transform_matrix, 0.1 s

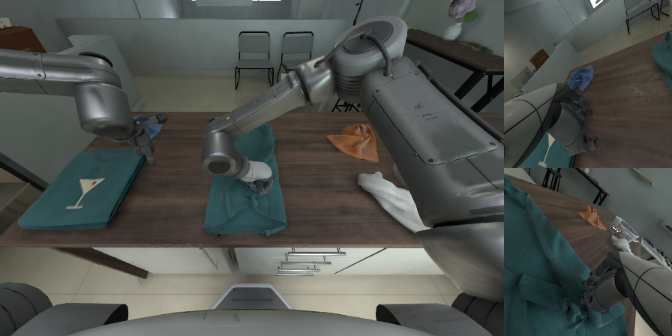R 465 -20 896, 0 0 -100, 32 -95 0, 0, tips 17 40 134, 26 54 136, 5 52 135, -11 51 131. L 515 322 1004, 0 0 -100, -82 -57 0, 40, tips 14 -23 134, 25 -79 135, 6 -78 135, -11 -79 131. Base. Head 0 49. Camera 134 2 1377, 66 0 -75, 0 -100 0
right matrix: 0.948 0.317 -0.001 0.465 0.317 -0.948 -0.002 -0.020 -0.002 0.001 -1.000 0.896; gripper: 0.000; thumb: 0.017 0.040 0.134; index: 0.026 0.054 0.136; middle: 0.005 0.052 0.135; ring: -0.011 0.051 0.131
left matrix: 0.569 -0.823 0.001 0.515 -0.823 -0.569 0.003 0.322 -0.002 -0.002 -1.000 1.004; gripper: 0.040; thumb: 0.014 -0.023 0.134; index: 0.025 -0.079 0.135; middle: 0.006 -0.078 0.135; ring: -0.011 -0.079 0.131
base: 0.000 0.000 0.000
head: 0.001 0.849

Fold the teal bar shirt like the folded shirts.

right matrix: 0.948 0.318 -0.001 0.465 0.318 -0.948 -0.001 -0.016 -0.002 0.001 -1.000 0.894; thumb: 0.023 0.081 0.112; index: 0.018 0.029 0.123; middle: 0.006 0.039 0.128; ring: -0.011 0.052 0.131
head: 0.002 0.849
